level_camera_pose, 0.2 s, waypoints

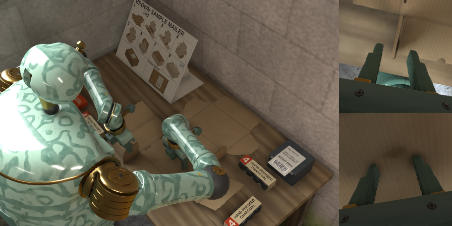R -12 1268 896, 3 100 3, 65 0 -76, 50. L -203 1188 914, 13 98 12, 65 1 -76, 36. Base. Camera 1283, -3 74 67, 100 4 0
R497817474503600503565500424050 L449797478513598512565501424036 B500500500

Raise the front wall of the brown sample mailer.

R497818474503600503565500424050 L449797479
